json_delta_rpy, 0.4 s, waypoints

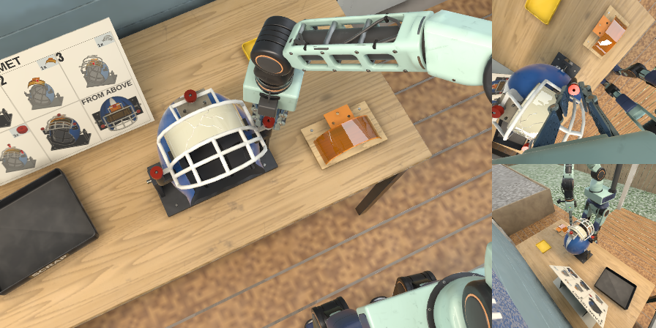R 495 204 1007, 1 0 -100, -50 -86 -1, 24. Base. Camera 115 367 1976, 30 -9 -95, -29 -96 0

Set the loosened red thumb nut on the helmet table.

{"arm": {"position": {"x": 13.3, "y": -12.5, "z": 30.2}, "rotation": {"roll": 0.0, "pitch": -0.1, "yaw": -3.6}, "grip": 0.00}, "base": {"forward": 0.1, "left": -0.2, "turn_left": 0.0}}
